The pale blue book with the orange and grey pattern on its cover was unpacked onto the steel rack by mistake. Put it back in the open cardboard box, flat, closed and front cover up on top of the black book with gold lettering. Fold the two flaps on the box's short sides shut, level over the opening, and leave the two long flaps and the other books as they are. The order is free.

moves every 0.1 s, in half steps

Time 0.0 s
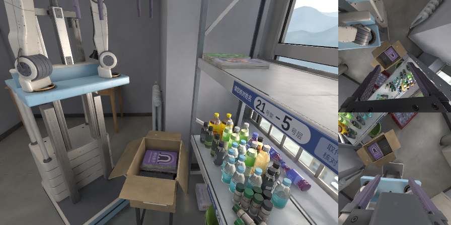C525 R422495439500600500436500423080e355461445 L463485536500600500564500577080e404461515

L500500500500500500464
L508502496502502498500
L522506488502504494500
L548514474506510486500
L576522460510514478500
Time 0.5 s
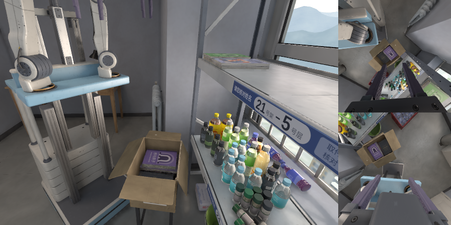C525 R422495439500600500436500423080e355461445 L467487534505600502567495574044e404461515

L600528447514520472500
L616530439516522468500
L624532433516524466500
L628532431516524464500
L628534429516524464500
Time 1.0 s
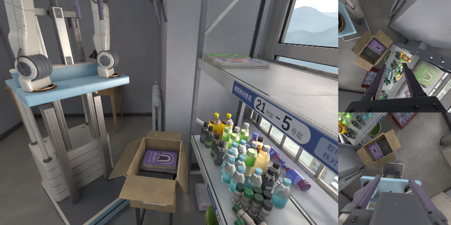C525 R422495439500600500436500423080e355461445 L491493521527596511574472561044e405461516

L628534429516524464500
L628532429516526464500
L630532429516526464500
L628532429516526464500
L628530429516524464500
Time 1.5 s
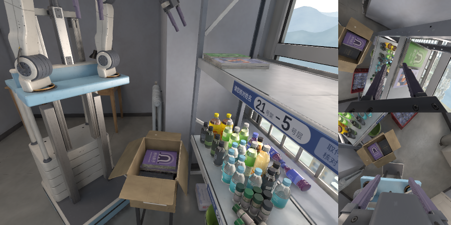C525 R422495439500600500436500423080e355461445 L515499508550586515574450545044e414461515

L628530429516524464500
L628530429516526462500
L628530429516526462500
L626530427516526464500
L626528427518526464500
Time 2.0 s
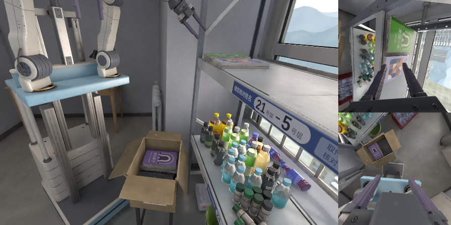C525 R422495439500600500436500423080e355461445 L544506492573567513563426524044e426463509

L626528427518524464500
L622528429516524464500
L618528431516524466500
L600524441514522470500
L576518454510516476500
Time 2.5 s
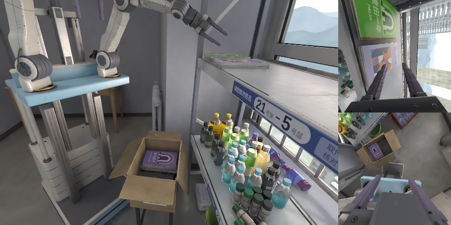C525 R422495439500600500436500423080e355461445 L567512478588547507547412505044e442470502

L548510472506510484500
L526504486
hold
hold
hold
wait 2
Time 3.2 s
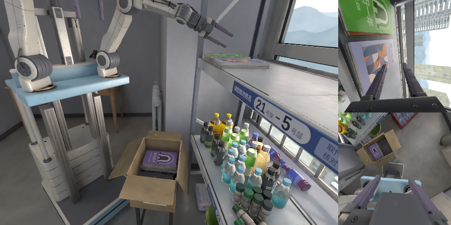C525 R422495439500600500436500423080e355461445 L572513475591542505542409502044e447473500

hold
L500498502
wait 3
L508508502
L520518502
L538534502
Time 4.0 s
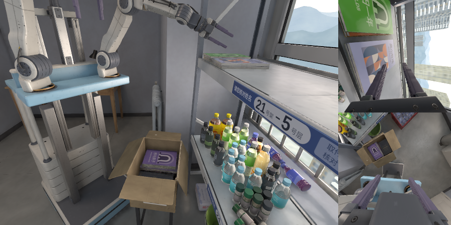C525 R422495439500600500436500423080e355461445 L572513476591542505542409502044e448474500

L552546500
L558554500
L556556500500498500500
L544548502
L532538500
